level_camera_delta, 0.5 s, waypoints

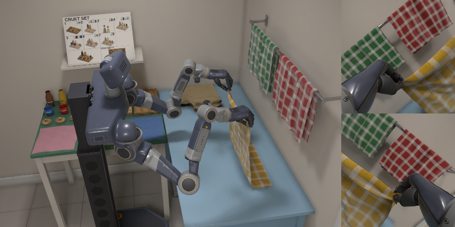R 303 948 1283, 50 85 18, 80 -53 29, 0, tips 14 41 125, 21 52 126, 4 52 125, -13 47 122, -28 48 110. L 263 948 1589, 53 85 -5, -84 53 8, 0, tips 16 -37 125, 22 -50 126, 6 -47 124, -13 -47 122, -28 -49 109. Base. Camera 2117, -3 57 82, 100 4 0

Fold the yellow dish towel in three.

R445559493493497515500t506539478i497477489m501490494r500500500l500500500 L444559493502504517500t504461479i497522490m499508496r500499500l500500500 B500500500
